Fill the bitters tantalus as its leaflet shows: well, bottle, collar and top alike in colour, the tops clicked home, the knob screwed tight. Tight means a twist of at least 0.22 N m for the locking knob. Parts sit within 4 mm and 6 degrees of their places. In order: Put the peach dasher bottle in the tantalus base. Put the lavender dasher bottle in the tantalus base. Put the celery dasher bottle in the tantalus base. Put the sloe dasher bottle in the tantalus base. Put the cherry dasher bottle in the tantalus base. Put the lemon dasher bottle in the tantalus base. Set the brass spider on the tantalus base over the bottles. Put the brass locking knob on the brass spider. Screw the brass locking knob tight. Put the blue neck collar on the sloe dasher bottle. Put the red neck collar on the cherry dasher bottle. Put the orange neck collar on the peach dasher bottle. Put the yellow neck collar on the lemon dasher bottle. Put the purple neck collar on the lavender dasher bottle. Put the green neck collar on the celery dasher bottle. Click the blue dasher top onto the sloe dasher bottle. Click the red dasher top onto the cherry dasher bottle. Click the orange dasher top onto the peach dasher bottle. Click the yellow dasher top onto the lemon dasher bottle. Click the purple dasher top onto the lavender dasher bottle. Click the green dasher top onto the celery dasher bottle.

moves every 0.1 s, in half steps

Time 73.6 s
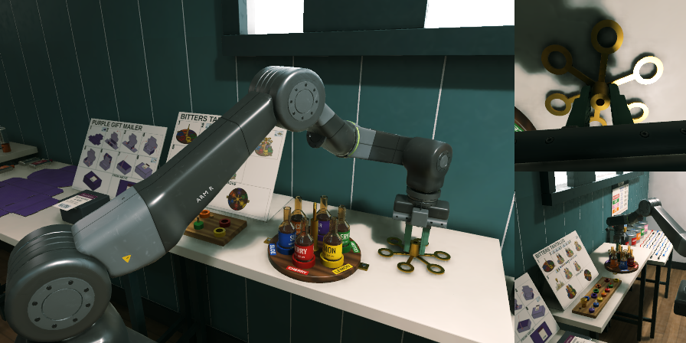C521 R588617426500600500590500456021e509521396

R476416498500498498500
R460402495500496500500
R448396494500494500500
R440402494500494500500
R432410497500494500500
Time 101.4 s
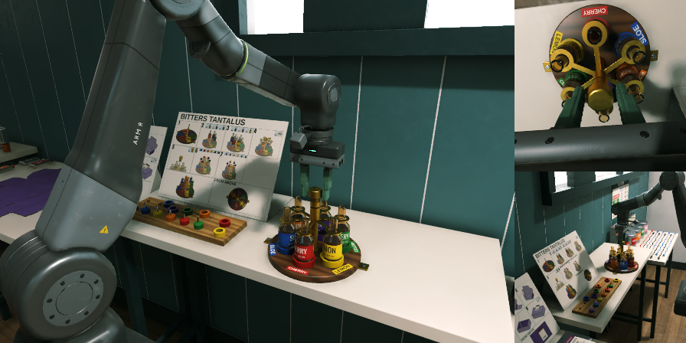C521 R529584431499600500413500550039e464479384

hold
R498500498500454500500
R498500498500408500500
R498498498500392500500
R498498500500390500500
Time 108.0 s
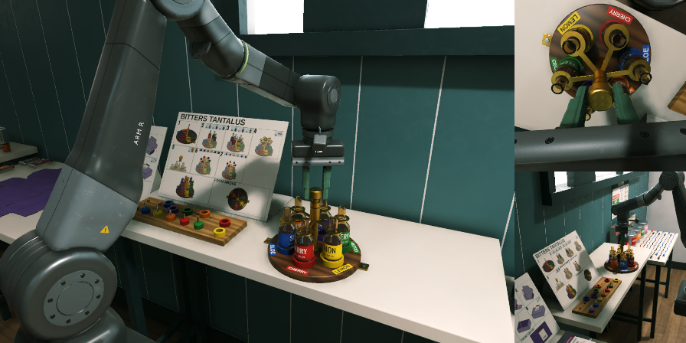C521 R529585431500600500401500513031e464479384

R498496498500604500500
R498496498500564500500
R498496498500524500500
R498498500
hold
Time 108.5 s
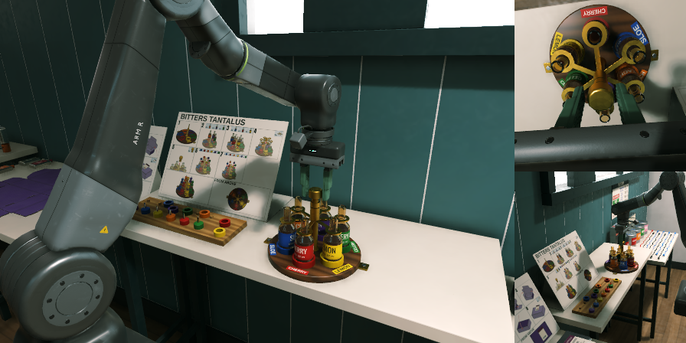C521 R529584431500600500414500551039e464479384

hold
hold
R498498500500452500500
R498498500500406500500
R498500498500390500500
R498500498500390500500
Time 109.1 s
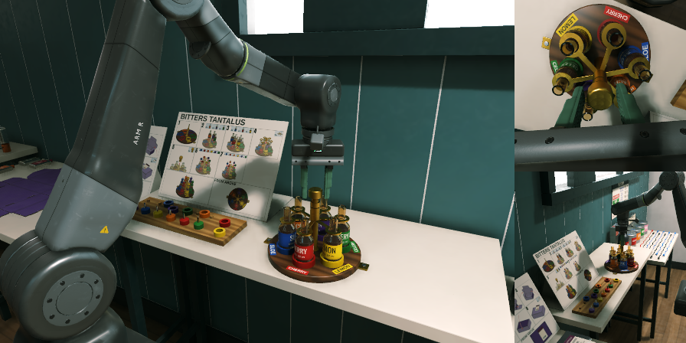C521 R529584431500600500400500509039e464479384

R498498498500390500500
R498498500502388500500
R498498500502388500500
R498498498500390500500
R498498498500390500500
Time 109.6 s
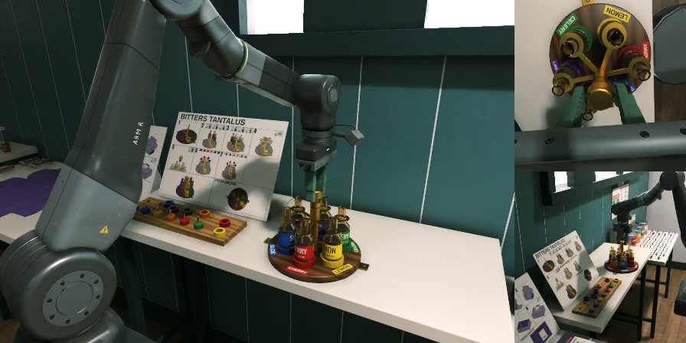C521 R529584431500600500451500413039e464479384

R498498498500388500500
R498498498500388498500
R498498500500390498500
R498498500500390500500
R498500498498388500500
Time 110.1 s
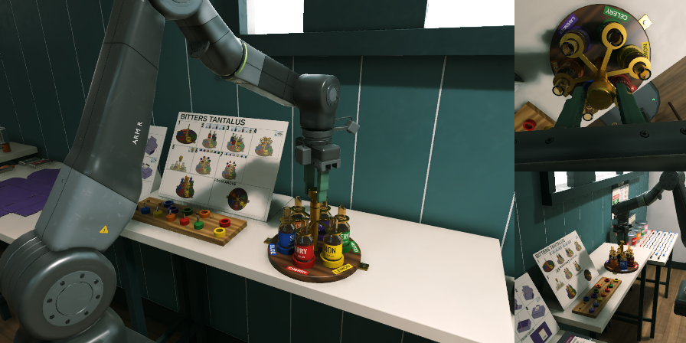C521 R529584431500600500551500414039e464479384

R498500498498388500500
R498498500500390500500
R498498500500390500500
R498498498500388500500
R498498498500388500500
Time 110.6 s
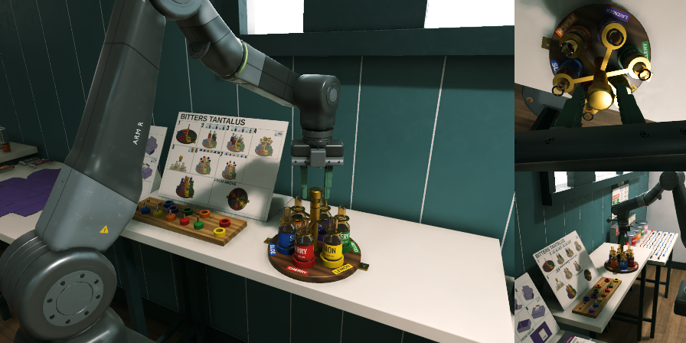C521 R529584431500600500600500501039e464479384

R498498498500390500500
R498498500500390500500
R498498500500388500500
R498498500500388498500
R498498498500390498500
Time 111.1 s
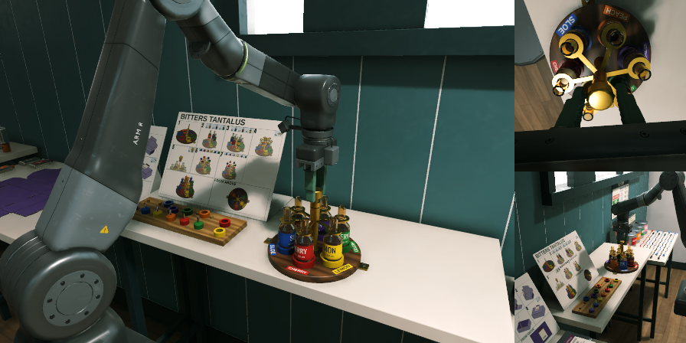C521 R529584431500600500549500587039e464479384

R498498498500390500500
R498500498500388500500
R498500498500388500500
R498498498500396500500
R498498500500436500500
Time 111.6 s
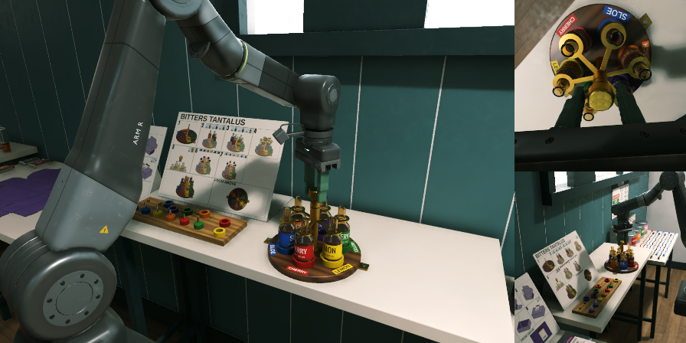C521 R529584431500600500451500587039e464479384

R498498500500478500500
hold
R498498498500500500461
hold
hold
hold
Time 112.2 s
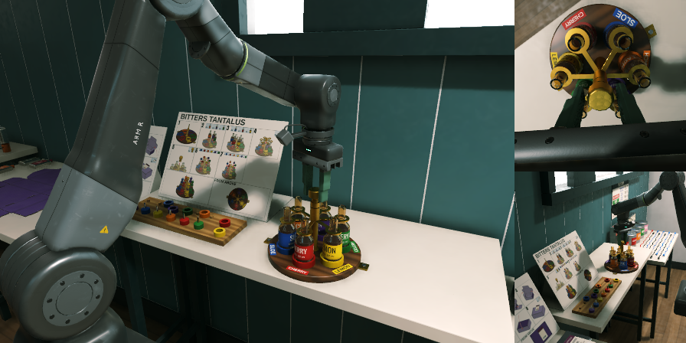C521 R529584431500600500443500582038e464479384

hold
hold
R498498498500508500500
R498498498500546500500
R498498498500588500500
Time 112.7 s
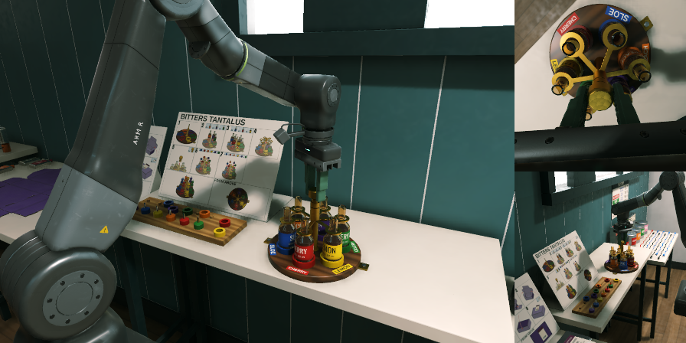C521 R529584431500600500464500593031e464479384

R498498498500608500500
R498498498500610500500
R498498498500610500500
R498498498500612500500
R498498498500612500500
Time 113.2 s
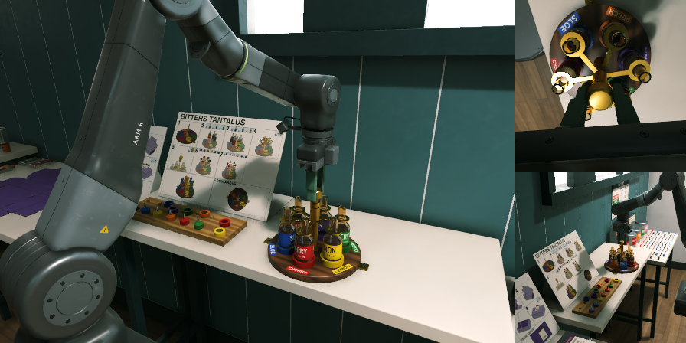C521 R529584431500600500562500578031e464479384

R498498498500610500500
R498498498500610498500
R498498498500612498500
R498498498500612500500
R498498498500610500500
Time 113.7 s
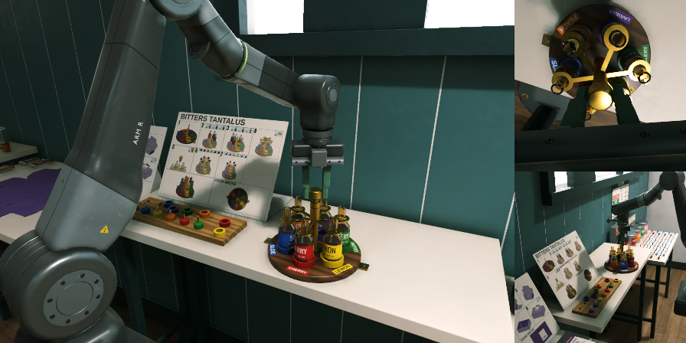C521 R529584431500600500599500486031e464479384

R498498498500610500500
R498498498500612500500
R496498498500612500500
R496498498500612500500
R496498498500610500500
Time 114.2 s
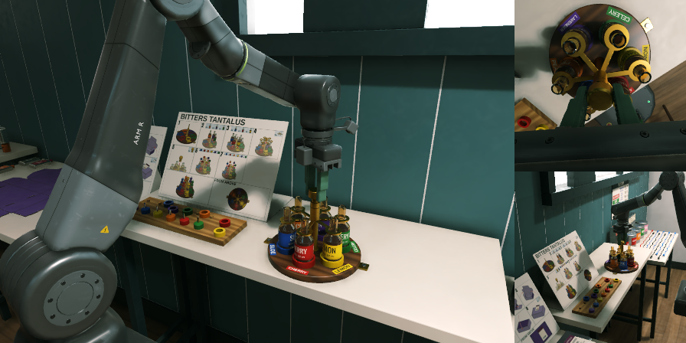C521 R529584431500600500538499407031e464479384

R496498498500610500500
R496498498500612500500
R496498498500612500500
R496498498502610500500
R496496498502610500500
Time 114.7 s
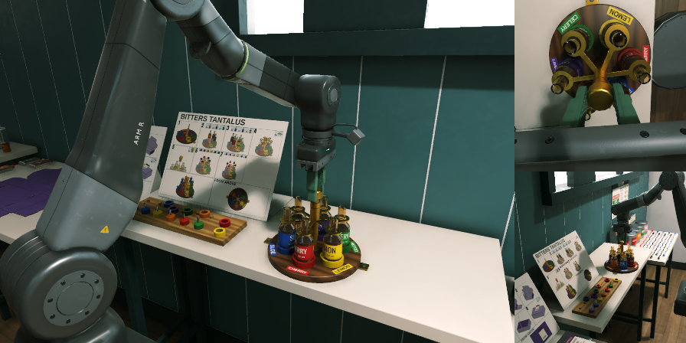C521 R529584431500600500439500420031e464479384

R496496498500612500500
R496496498500612500500
R496496498500610500500
R496496498500610500510
R496496500500612500508
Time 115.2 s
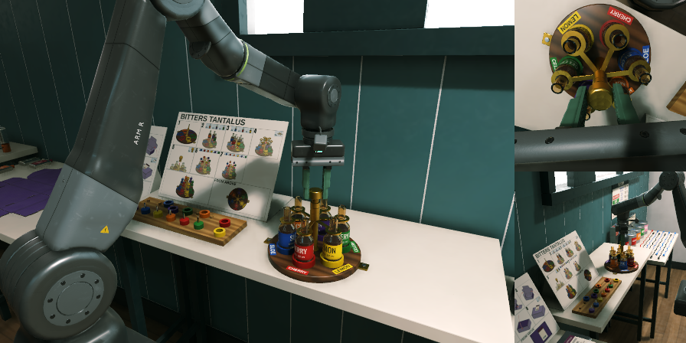C521 R529584431500600500401500512031e464479384

R498496500500604500500
R498496500500564500500
R498498498500524500500
hold
hold
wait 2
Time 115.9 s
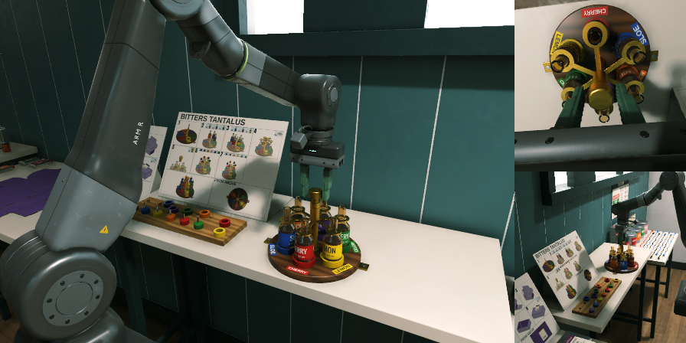C521 R529584431499600500413500550039e464479384

R498500500500456500500
R498500500500412500500
R498498500500396498500
R498498498500396498500
R498498498500396500500
